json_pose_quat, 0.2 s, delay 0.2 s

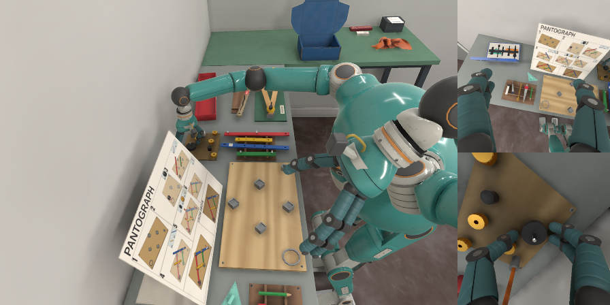R 661 -263 24, 0 1 -100, 85 52 0, 50, tips 0 -34 145, 12 33 147, -12 33 147. L 378 376 435, 68 -2 -73, 3 -100 6, 126, tips 0 75 145, 12 -74 147, -12 -74 147. Base. Camera 480 649 809, 2 -73 -68, -100 3 -6
{"right": {"position": [0.661, -0.263, 0.024], "rotation": [0.004, -0.488, -0.873, -0.003], "gripper": 0.050, "thumb": [0.000, -0.034, 0.145], "index": [0.012, 0.033, 0.147], "middle": [-0.012, 0.033, 0.147]}, "left": {"position": [0.378, 0.376, 0.435], "rotation": [0.021, 0.931, 0.026, 0.363], "gripper": 0.126, "thumb": [0.000, 0.075, 0.145], "index": [0.012, -0.074, 0.147], "middle": [-0.012, -0.074, 0.147]}, "base": [0.000, 0.000, 0.000]}

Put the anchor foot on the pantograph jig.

{"right": {"position": [0.660, -0.263, 0.023], "gripper": 0.039, "thumb": [0.000, -0.029, 0.145], "index": [0.012, 0.028, 0.147], "middle": [-0.012, 0.028, 0.147]}}
